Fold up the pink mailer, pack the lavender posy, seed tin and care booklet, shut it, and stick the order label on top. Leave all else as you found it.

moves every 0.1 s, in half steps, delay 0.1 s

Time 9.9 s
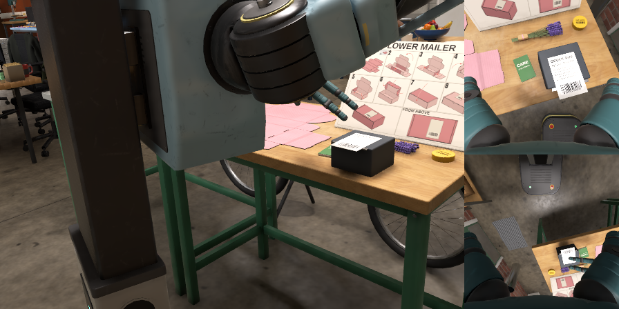C521 R529533458500600500453500588111t519405613i519594613m481594613r481406613e572490397 L551574533550582527547500412112t519595613i519406613m481406613r481595613e456566531

B498541514
B498546516
B498552518
B497557520
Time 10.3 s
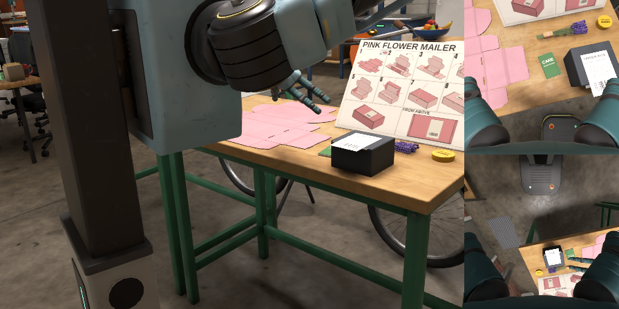C521 R518533477500600500449500586111t519405613i519594613m481594613r481406613e563490418 L536574553549582529551500414112t519595613i519406613m481406613r481595613e442566546

B497561521
B497564522
B497566523
B496567523
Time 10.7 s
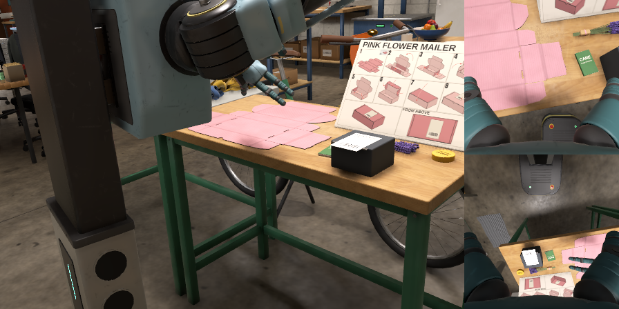C521 R500533503500600500444500583111t519405613i519594613m481594613r481406613e549490446 L513574580547582532556500417112t519595613i519406613m481406613r481595613e420566567

B497568523
B497569524
B497568524
B496566523
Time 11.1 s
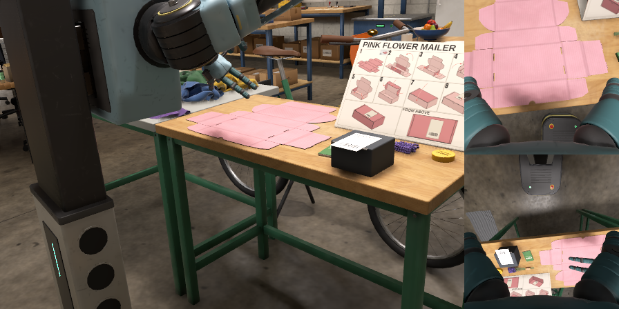C521 R480533530500600500438500579111t519405613i519594613m481594613r481406613e533490476 L488574608545582535562500421112t519595613i519406613m481406613r481595613e396566588

B497563521
B497559520
B498555519
B498550518
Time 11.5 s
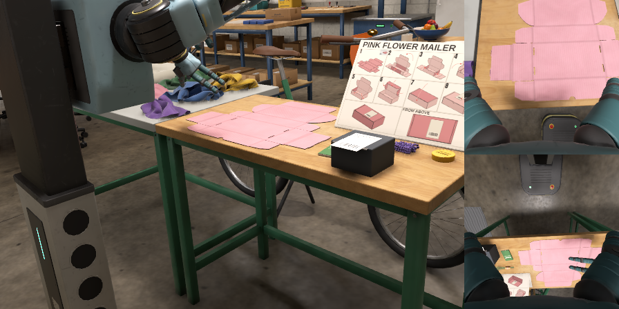C521 R460533552500600500434500575111t519405613i519594613m481594613r481406613e517490501 L463574630543582538566500425112t519595613i519406613m481406613r481595613e373566605

B498545516
B498539513
B499532511
B499525509
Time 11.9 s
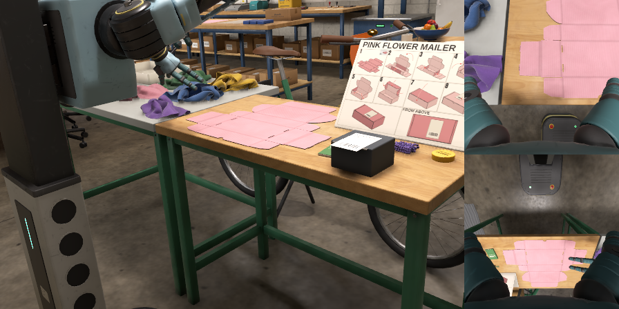C521 R446533566500600500431500572111t519405613i519594613m481594613r481406613e505490518 L446574644542582539569500428112t519595613i519406613m481406613r481595613e357566615

B499518506
B500510503
hold
hold
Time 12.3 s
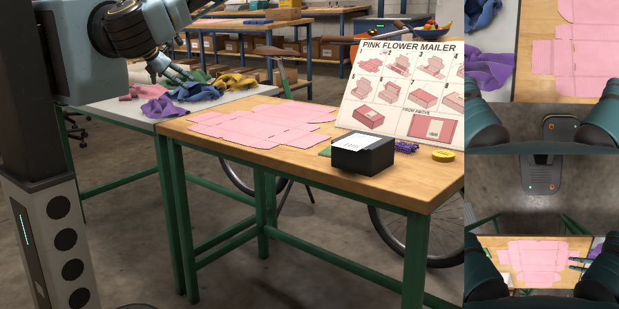C521 R442533570500600500430500571111t519405613i519594613m481594613r481406613e501490523 L441574648541582540570500429112t519595613i519406613m481406613r481595613e353566618

hold
hold
hold
hold
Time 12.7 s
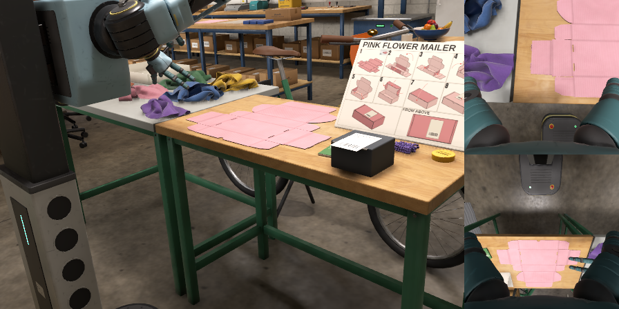C521 R443533570500600500430500571111t519405613i519594613m481594613r481406613e501490523 L442574648541582540570500429112t519595613i519406613m481406613r481595613e352566618

hold
hold
R543524516508500493500t500504503i500496503m500496503r500504503 L525504503502500497500t500496503i500504503m500504503r500496503
R583548536515502486500t500514509i500487509m500487509r500513509 L548510508503500492500t500486509i500513509m500513509r500486509
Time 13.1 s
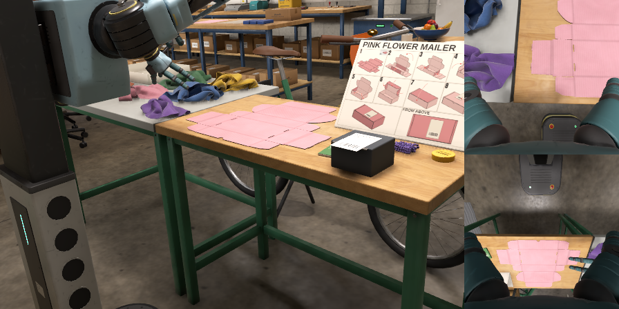C521 R444533570501600500430500571111t519406614i519593614m481593614r481407614e502490523 L442574648541582540570500429112t519594613i519406613m481406613r481594613e353566618

R618568552521502481500t500513508i500487509m500487509r500513509 L569518514504500491500i500513509m500513509
R633576558525502479500t500512507i500487508m500487508r500513508 L580520516506500489500t500487508i500513508m500513508r500487508
R638578559525502479500t500511507i500489506m500489506r500511506e534540453 L581520515507500488500t500488508i500511507m500511507r500488508
R638580559527502477500t500512508i500491505m500491505r500509505e528540459 L580516516507502488500t500488508i500510506m500510506r500488508
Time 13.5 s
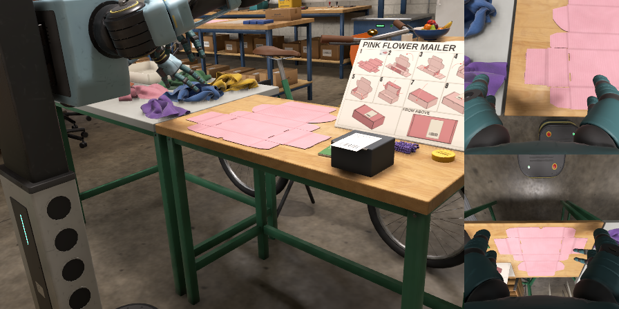C521 R463545580510599512431498572111t519422624i519579624m481579624r481421624e507497516 L454578651545579542570498429112t519577624i519421623m481421623r481579623e361567618

R636578558525502476500t500512507i500487507m500487507r500513507e525536459 L578516515507502488500t500488507i500513508m500513508r500488508
R635580560525502476500t500512505i500489506m500489506r500511506e521542468 L580518516507502488500t500487504i500513506m500513506r500487505
R637578561527502477500t500512502i500490504m500490504r500510504e516542475 L580518516507500488500t500488502i500512504m500512504r500487503
R637580561528502476500t500512501i500491502m500491502r500509502e515544476 L580520516507500488500t500487501i500512502m500512502r500488502
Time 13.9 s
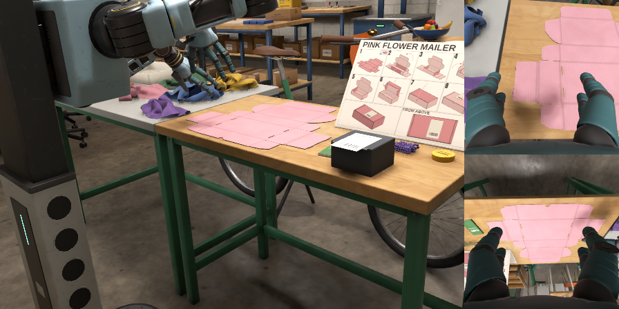C521 R485557591521595524431497573111t519437631i519566630m481566630r481434630e511503511 L467581654550575544570496428111t519562631i519435630m481435630r481564631e369568617

R638580559528502476500t500512500i500486501m500486501r500514501e513544479 L580518516507500488500t500488500i500513500m500513500r500487500
R637580561528502476500t500512500i500487501m500487501r500513501 L579518518507502488500t500489500i500512500m500512500r500488500
R637580561527502477500t500511500i500488500m500488500r500512500 L579518518507502488500t500489500i500511500m500511500r500489500
R637580561527502477500t500505500i500489500m500488500r500511500 L579518518507502488500t500495500i500511500m500511500r500490500
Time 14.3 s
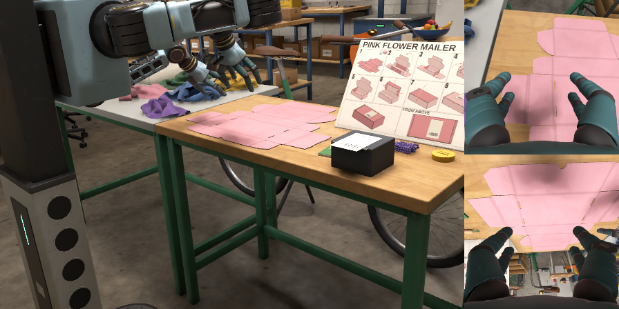C521 R507570601533587537432495573084t519452631i519552631m481552631r481448631e512510509 L480584658554570546569494428083t519547631i519449631m481449631r481550631e378567615

R637580561527502477500t500505500i500491500r500509500 L575522523507500488500t500496500i500505500m500505500r500496500
R636580558527502477500i500495500m500495500r500505500e493554517 L570528527507500488500t500498500i500505500m500505500r500496500
R639582548525500479500t500501500i500499500m500499500r500501500e490556520 L556536536t500497500i500504500m500503500r500497500
R640584533521500481500t500505500i500492500m500492500r500508500e487556521 L541546545t500492500i500512500m500512500r500488500
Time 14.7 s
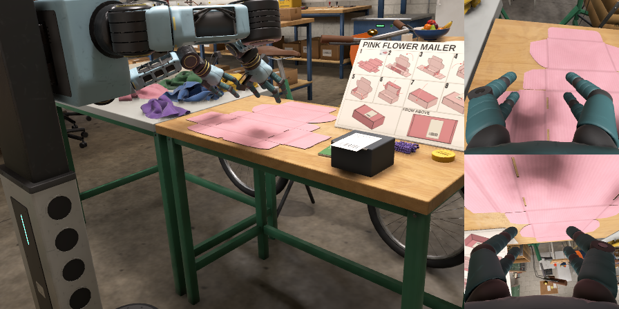C521 R529583611542577547432492573072t519456631i519545631m481545631r481455631e512519511 L491588662558565548569492428072t519543631i519455631m481455631r481545631e387565614

R641586507t500501500i500499500m500499500r500501500e487556518 L525552553t500498500i500504500m500504500r500496500
R632582486t500505500i500493500m500493500r500507500e488550513 L516552556t500502500i500499500m500499500r500501500
R597560480505500496500t500498500i500502500m500502500r500498500e491536508 L506538542t500504500m500496500
R555534483
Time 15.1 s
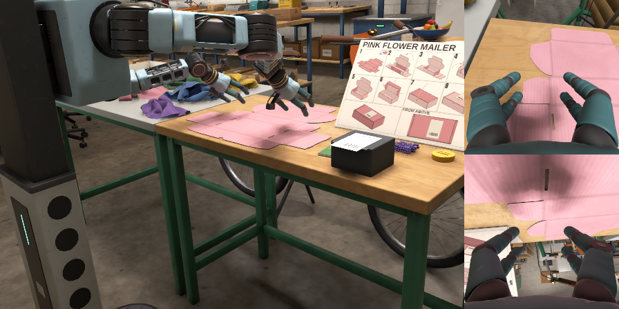C521 R550596612546572552432491572064t519460631i519540631m481540631r481460631e510527513 L495596671559565548569492428067t519542631i519459631m481458631r481541631e392563614

Ri500503500 L497506508501500498500
Rt500499500
hold
R498498499
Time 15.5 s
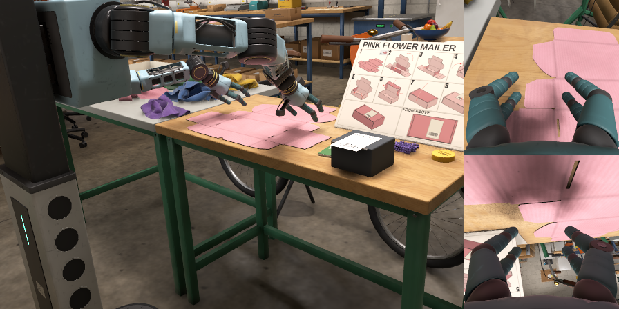C521 R553597611546572552432491572070t519457631i519543631m481543631r481457631e510528513 L495597672559564549568492428069t519543631i519457631m481457631r481543631e392563614

hold
hold
R497496498
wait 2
R497498498
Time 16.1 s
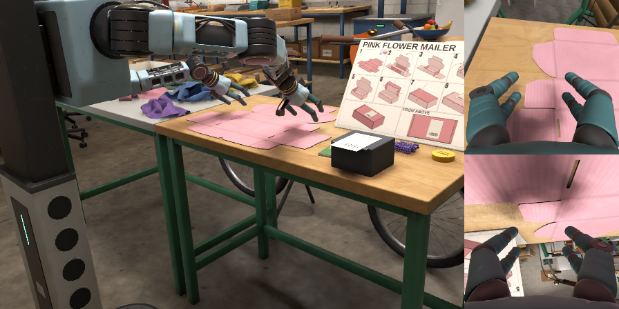C521 R553597611546572552432491572070t519457631i519543631m481543631r481457631e510528513 L495597672559564549568492428069t519543631i519457631m481457631r481543631e392563614

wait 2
R503518500495500504500 L501518498496500505500
R506538499492498507500 L504536498492500507500
R504548501492498507500 L506548499492500507500
R501546498 L502546497
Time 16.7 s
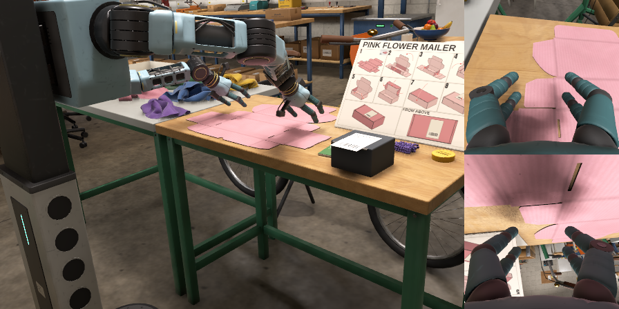C521 R554601611544574551431491572070t519457631i519543631m481543631r481457631e508530516 L496600672558566547569491428069t519543631i519457631m481457631r481543631e394562614

R492534491 L492534491e502498497
R482520484 L481520481
R469510472499500502500 L467510473498502503500
R456508462 L457508464496502505500
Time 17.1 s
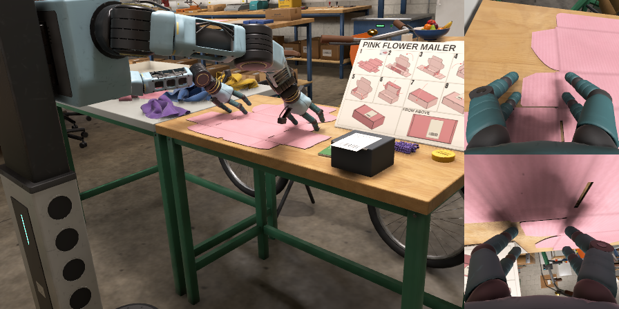C521 R553606610543575550431492572070t518457631i519543631m481543631r481457631e508531515 L495605670557567547569492428069t519543631i519457631m481457631r481543631e393563613

R442508450496500505500 L443508456492502507500
R431506442495500506500 L433506446488500509500m500499500
R426506438496500509500t502500500 L427506441487500511500
R425506440496502509500e516490447 L427508441486500512500e435524497
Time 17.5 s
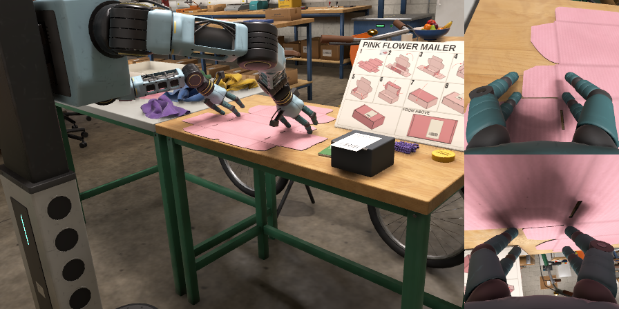C521 R544606602543576549431493572070t517457631i519543631m481543631r481457631e512530506 L487606663555571544568492427069t519543631i519457631m481458631r481543631e383568612

R427506441496502509500e513490452 L429508445486500512500
R430506443496502509500t502500500 L432508447486502512500m500498500
R430506443496500509500t503500500 L432508447486502512500
R433506446496500509500 L435508450487502511500
